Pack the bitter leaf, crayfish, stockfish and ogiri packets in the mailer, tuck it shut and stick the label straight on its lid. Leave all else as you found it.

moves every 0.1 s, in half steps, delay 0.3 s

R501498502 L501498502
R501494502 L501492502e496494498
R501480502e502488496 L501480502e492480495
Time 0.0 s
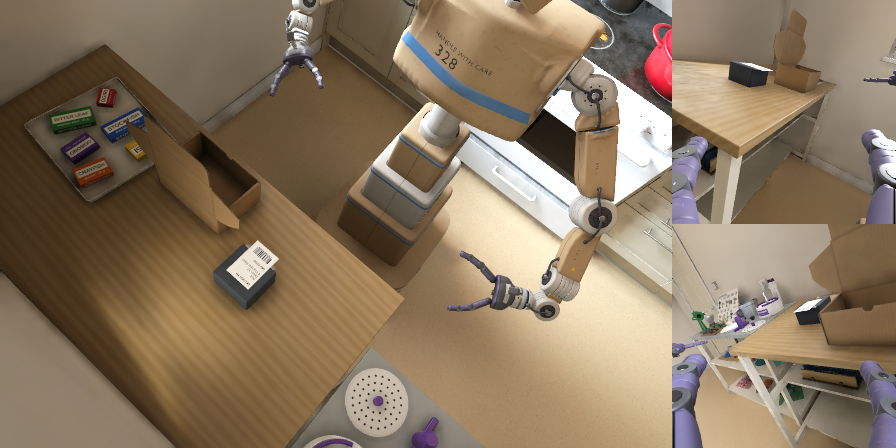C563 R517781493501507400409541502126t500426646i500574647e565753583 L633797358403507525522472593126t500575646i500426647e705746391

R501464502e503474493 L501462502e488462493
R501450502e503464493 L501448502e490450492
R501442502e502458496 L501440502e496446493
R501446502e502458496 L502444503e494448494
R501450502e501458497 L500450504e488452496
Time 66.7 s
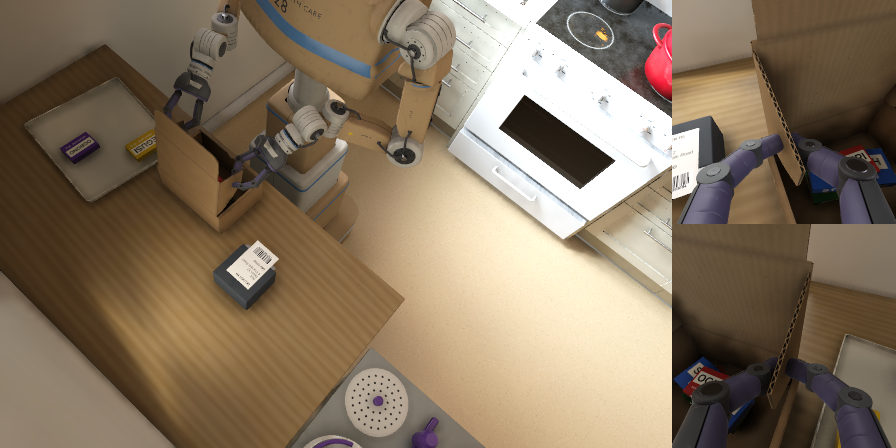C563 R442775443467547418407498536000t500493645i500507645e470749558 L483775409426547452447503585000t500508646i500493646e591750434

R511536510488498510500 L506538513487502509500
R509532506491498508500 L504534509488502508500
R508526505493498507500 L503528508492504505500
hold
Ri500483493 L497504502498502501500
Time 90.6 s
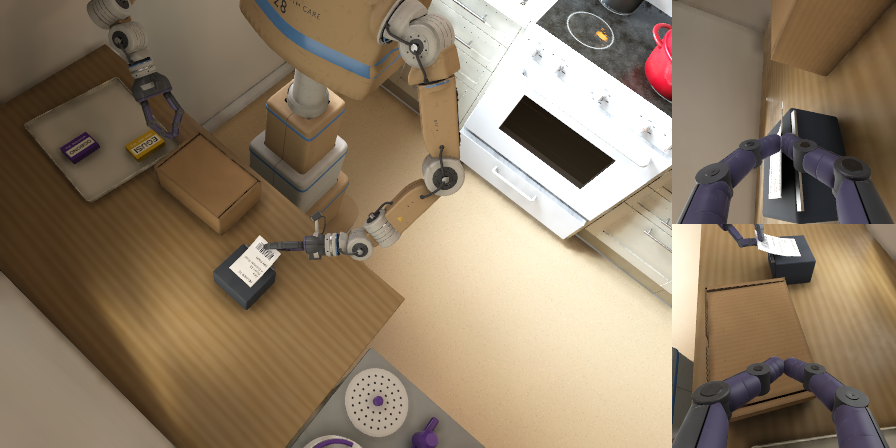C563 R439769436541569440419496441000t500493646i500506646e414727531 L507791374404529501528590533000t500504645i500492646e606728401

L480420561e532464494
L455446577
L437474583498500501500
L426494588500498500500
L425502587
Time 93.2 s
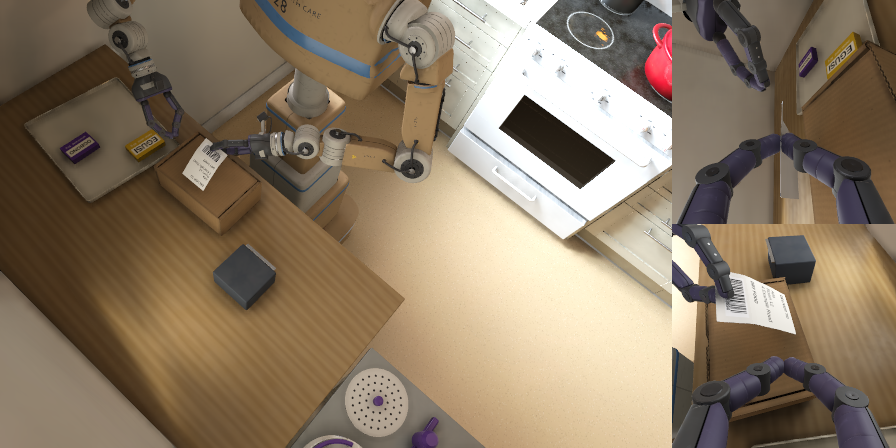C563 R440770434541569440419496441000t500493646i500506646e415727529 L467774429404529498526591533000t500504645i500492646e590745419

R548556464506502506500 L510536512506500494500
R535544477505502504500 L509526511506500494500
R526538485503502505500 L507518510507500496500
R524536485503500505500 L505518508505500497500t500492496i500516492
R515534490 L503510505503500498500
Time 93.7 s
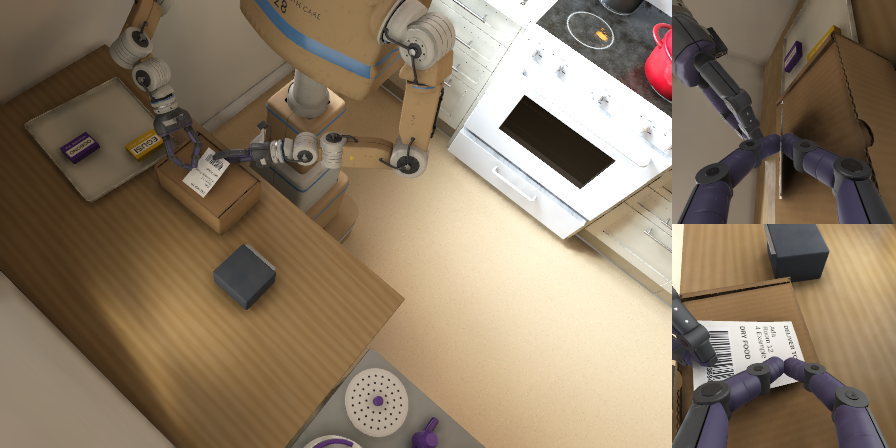C563 R453784421538574444419497442000t500493646i500506646e424732514 L469786431405531497528588538000t500504645i500492646e589748423

R505526497 Lt500494497i500512494
R500518504 L501496502t500498499i500504498
R498510504 Lt500501500i500499500
R498510504t500510495i500485492 L502494503t500503500i500497500
R496514505t500519490i500473484 Lt500505500i500495500
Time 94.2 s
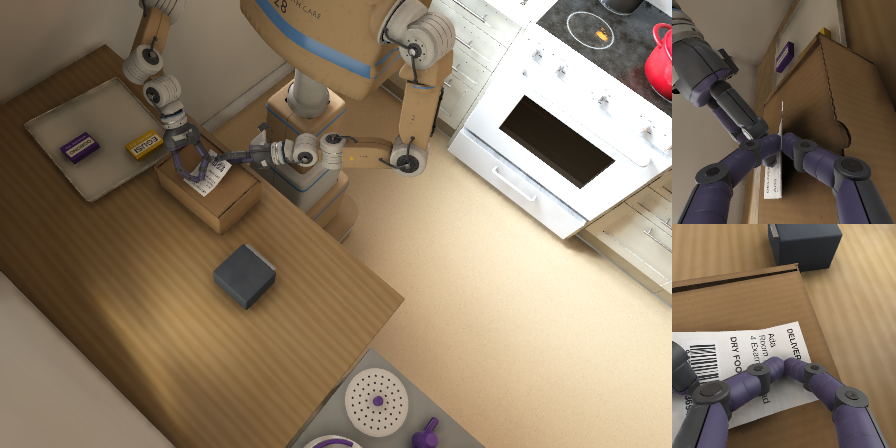C563 R456792418536575445419497442000t500493645i500506646e428734511 L469788431406533498530587540000t500504645i500492646e589748424

Rt500523487i500469479 L501494502t500511500i500492501
Lt500511500i500495501
Ri500470480 Lt500510499
Lt500508500
Ri500469480
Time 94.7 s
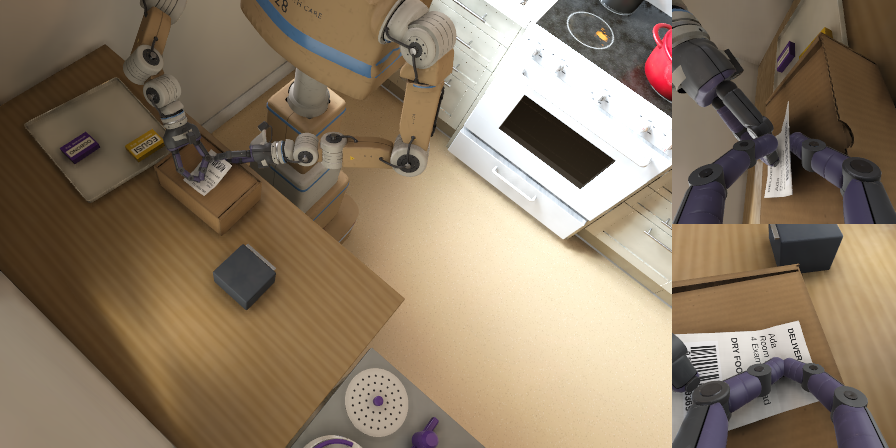C563 R456792418537575445419497441000t500494644i500504645e428734511 L469787431406533498529587540013t500514646i500485647e589748424

Rt500523488 L505504508
L505502508
L507502510
L508502512t500504501
L509502513t500503501
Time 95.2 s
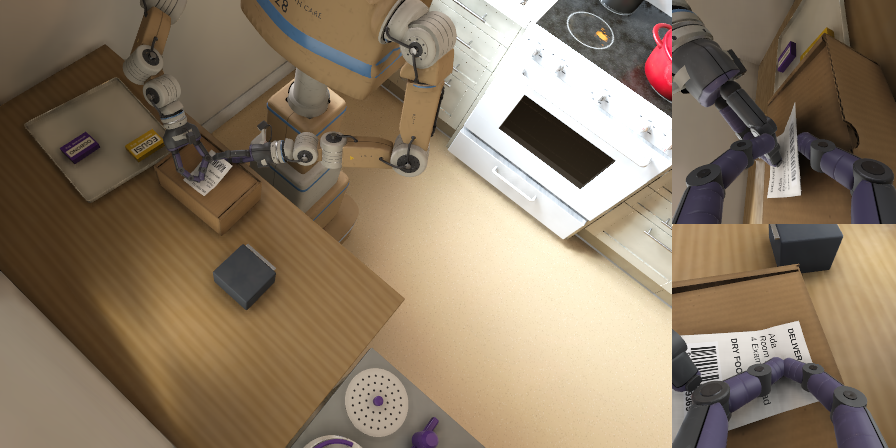C563 R456792418537575445419497441000t500494645i500504645e428734511 L469787431406533498530587540017t500518645i500485647e589748424

L510500515t500502501
L511500517
L512498518t500500501
L516498525t500499500
L523494532
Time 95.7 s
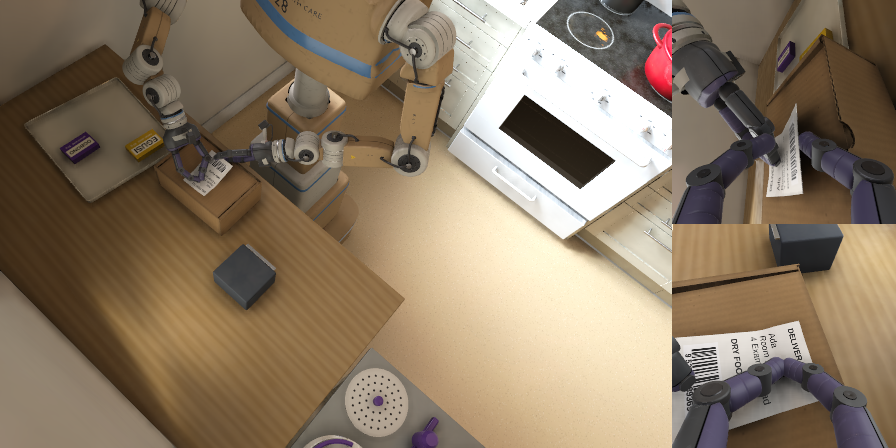C563 R456792418537575445419497441000t500494645i500504645e428734511 L470787432406533497529587540019t500520647i500485647e590748424

L535488547t500498499
L544486546t500498499e535496510
L527490528t500498499
L510496508
hold
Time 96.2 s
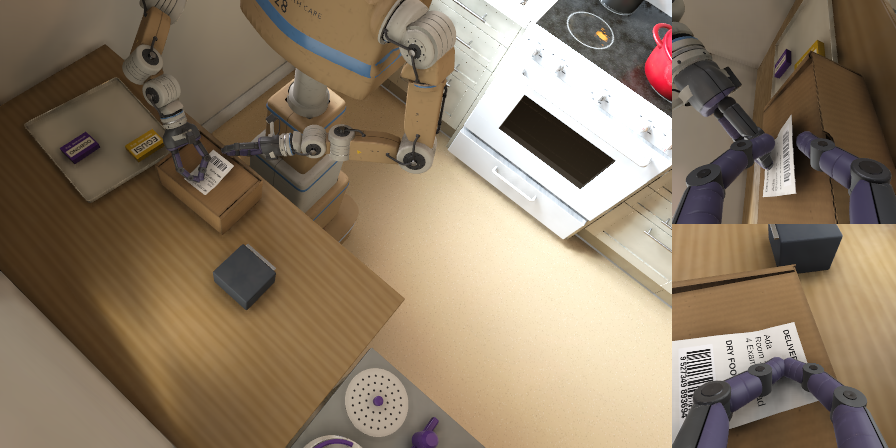C563 R456792419537575445419497442000t500495645i500504646e428734511 L477786440406533498530587540017t500518647i500485647e595748427

hold
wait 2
L498498501
hold
L498498501
hold
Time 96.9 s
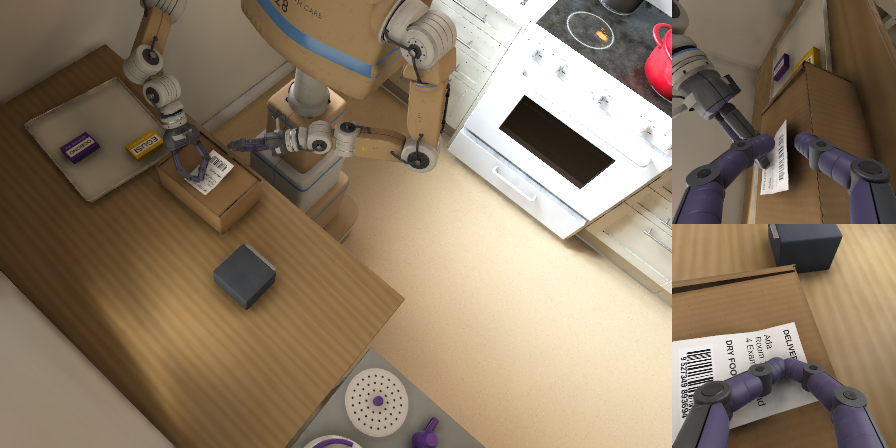C563 R456792418537575445419497441000t500494645i500504646e428734511 L478785440406533498530587540016t500517646i500485647e596747427

hold
R500500504 L533486500
R507488507t500522488 L569470496
R518476517t500514492i500478487e490498511 L588458481
R528466529t500498498i500498496e490502521 L588456470
R534478542t500487501i500512501 L563466471
R538494547t500487501i500514501 L535478480
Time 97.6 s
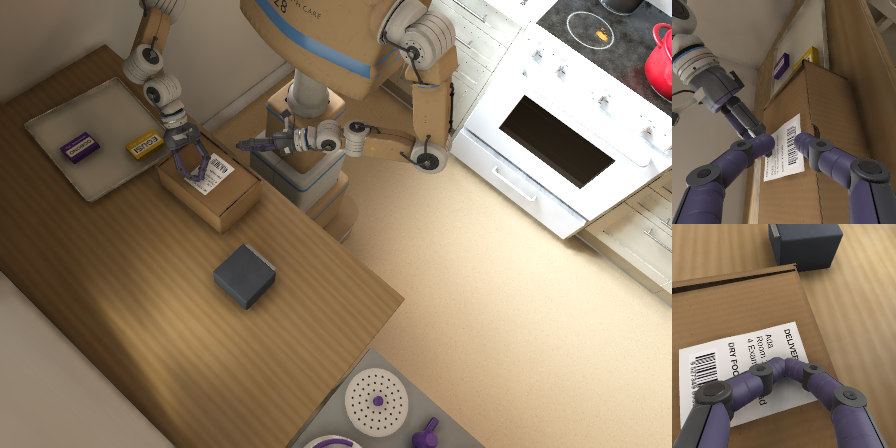C563 R457790420536576446419497442000t500495645i500505646e428734512 L488781438406534498530586540016t500517646i500485647e607743424

R527508538 L513488491
R514518522
R505524508
R502524503
R499516503
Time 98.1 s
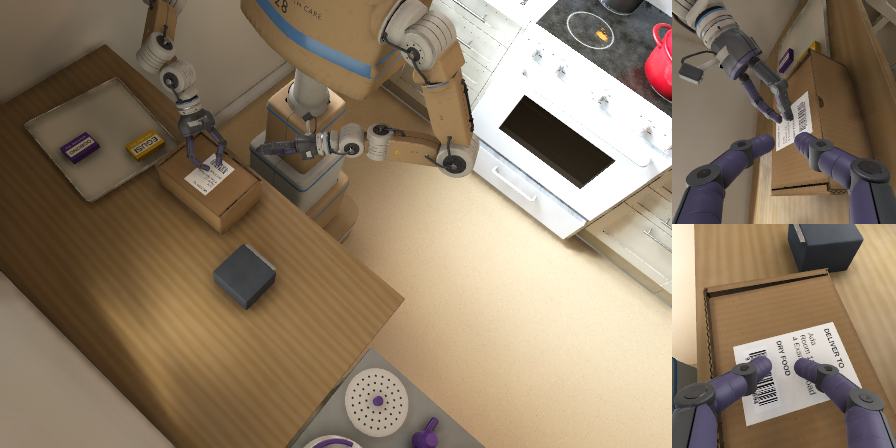C563 R464789428536576445419496442020t500481646i500518647e428737520 L497776434406533498530587540016t500517646i500485647e615736419

R499506503
hold
hold
R499480503i500501501 L507490496t500505500i500494500
R498452508t500493501i500508501 L518478488t500517500i500482500
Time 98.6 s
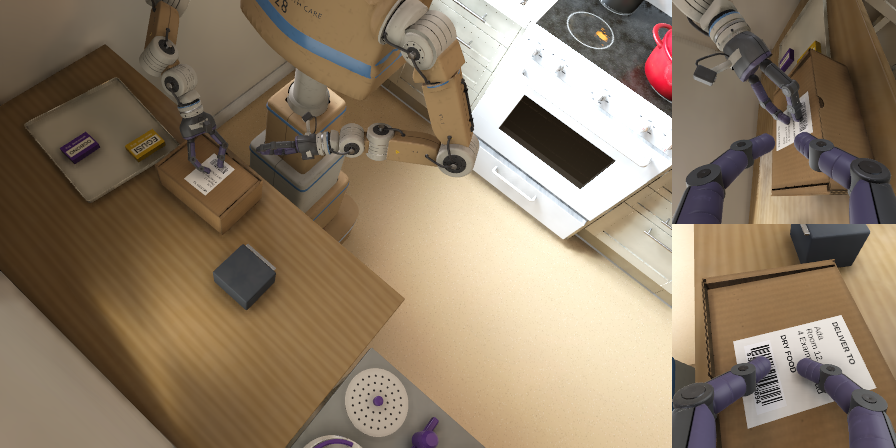C563 R465792428536575445419497442021t500481646i500518646e429738521 L497776434406533498530587540016t500517646i500485647e615736419

R484422523496500498500t500481500i500520500 L537458476t500526500i500473500
R467414545494498494500t500477500i500523500 L547448470
R449414561494498494500 L534462478
R444422565494498494500 L512482492
R462452544 L501496502
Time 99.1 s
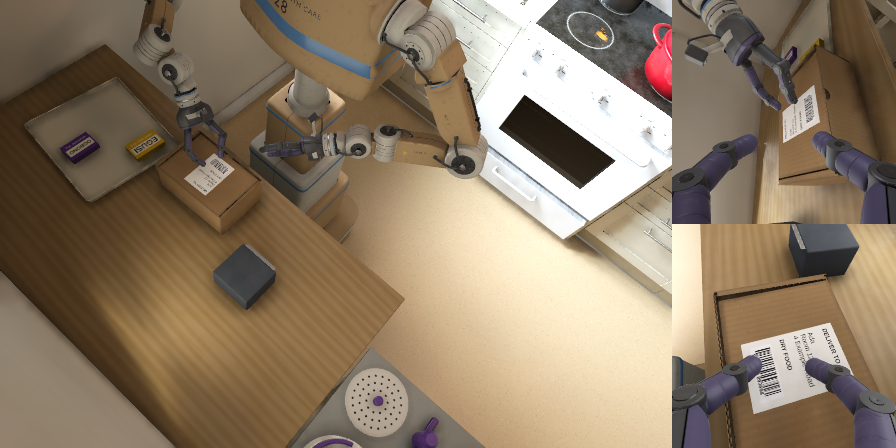C563 R461780432537574444419497442053t500464646i500534647e424735524 L504769429406533498530587540062t500540646i500462647e621729415

R483478521
R498494504499500498500
hold
hold
hold
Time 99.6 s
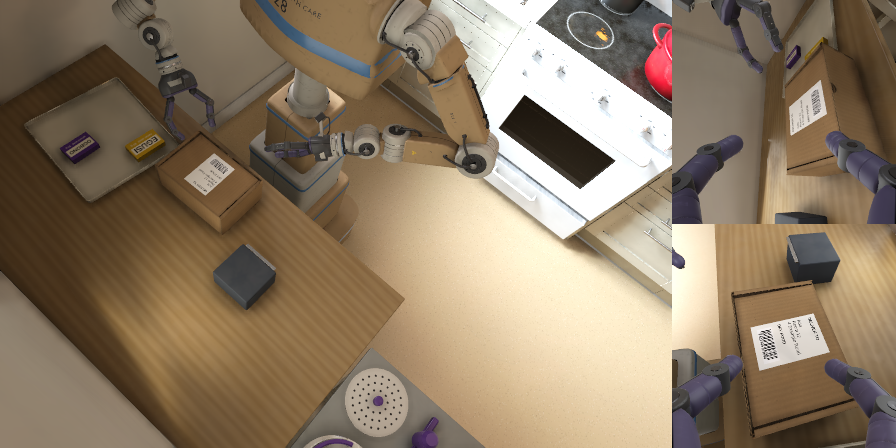C563 R453769441539571442419497441070t500456646i500543647e417730533 L505767428406533498530587540070t500544646i500457647e623726413

hold
hold
L502498503
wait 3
R501498502
hold
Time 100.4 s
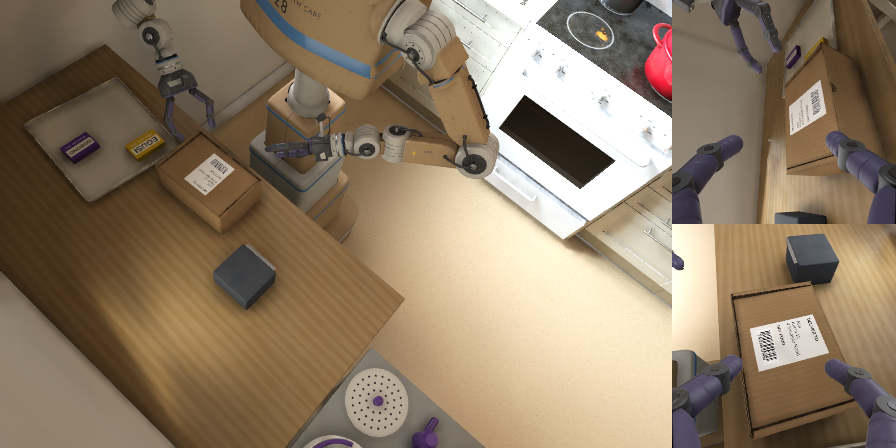C563 R453769441539571442419497441070t500456646i500543647e417730533 L505767428406533498530587540070t500544646i500457647e623726413

hold
hold
hold
hold
hold
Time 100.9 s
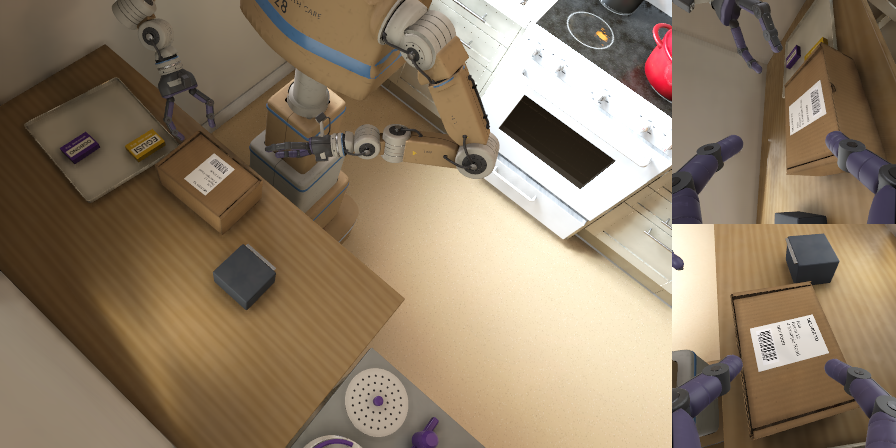C563 R454769441539571442419497441070t500456646i500543647e417730533 L505767428406533498530587540070t500544646i500457647e623726413

hold
hold
hold
hold
hold
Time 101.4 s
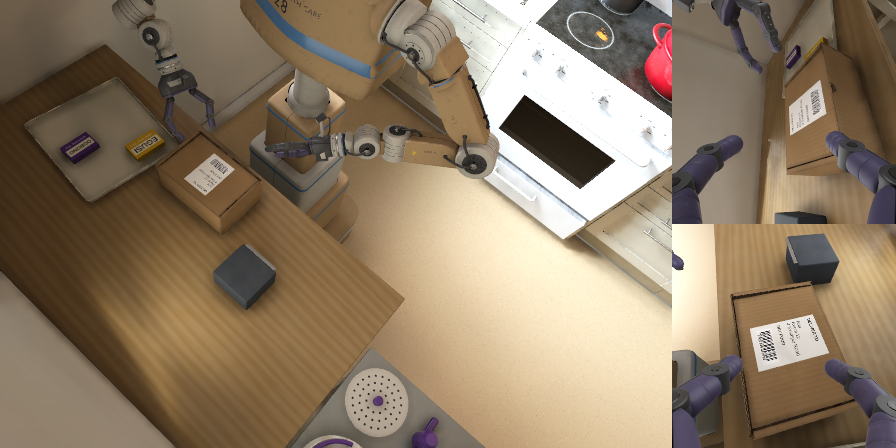C563 R454769441539571442419497441070t500456646i500543647e417730533 L505767428406533498530587540070t500544646i500457647e623726413

done
